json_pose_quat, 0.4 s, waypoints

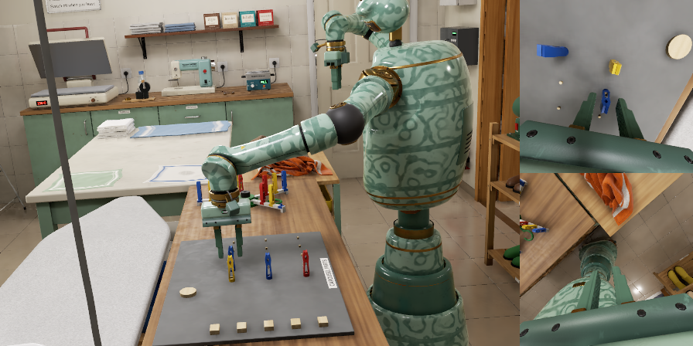R 299 -159 328, 0 0 -100, 0 -100 0, 21. L 282 692 59, -2 0 -100, 88 47 -1, 33. Base. Camera -371 1798 598, 44 -86 -27, -90 -44 -7
{"right": {"position": [0.299, -0.159, 0.328], "rotation": [0.001, 1.000, -0.001, 0.000], "gripper": 0.021}, "left": {"position": [0.282, 0.692, 0.059], "rotation": [0.008, -0.517, -0.856, 0.002], "gripper": 0.033}, "base": [0.000, 0.000, 0.000]}

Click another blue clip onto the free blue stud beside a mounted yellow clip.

{"right": {"position": [0.299, -0.159, 0.329], "rotation": [0.001, 1.000, -0.001, 0.003]}, "left": {"position": [0.281, 0.692, 0.049], "rotation": [0.006, -0.517, -0.856, 0.000]}}
